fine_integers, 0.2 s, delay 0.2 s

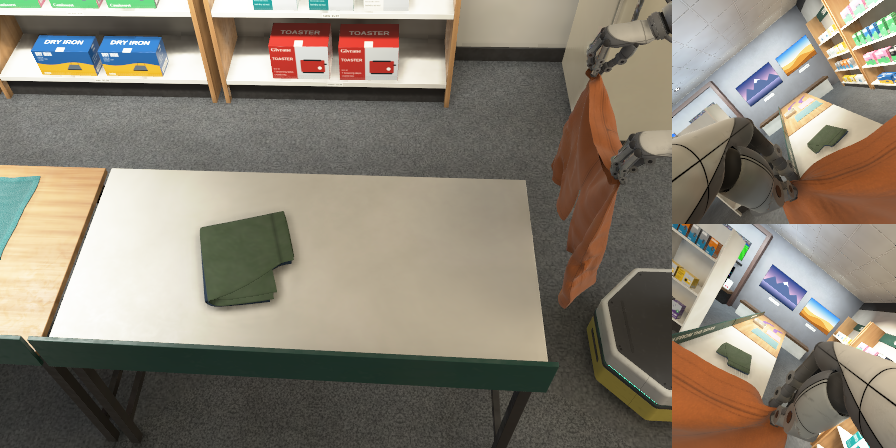R 579 -69 584, 34 0 -94, 94 0 34, 0, tips 17 42 134, 26 55 136, 4 54 135, -11 51 131. L 578 263 585, 34 0 -94, -94 0 -34, 0, tips 17 -44 134, 26 -58 137, 5 -60 136, -11 -51 132. Base. Camera 1078 1274 1693, 8 -60 -79, -100 -7 -4
57858,-6907,58411,20386,20346,3564,0,1711,4193,13431,2582,5541,13611,409,5357,13466,-1132,5138,13140,57844,26331,58486,-20274,20352,-3513,0,1740,-4367,13419,2594,-5847,13655,477,-5962,13551,-1125,-5096,13155,0,0,0

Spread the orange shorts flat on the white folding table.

57262,-6887,58737,20369,20341,3595,0,2387,8666,10757,1774,2750,12086,554,4199,12799,-1131,5223,13143,57260,26348,58814,-20264,20332,-3543,0,2341,-8709,10803,1864,-3073,12191,531,-4513,12768,-1124,-5166,13140,0,0,0
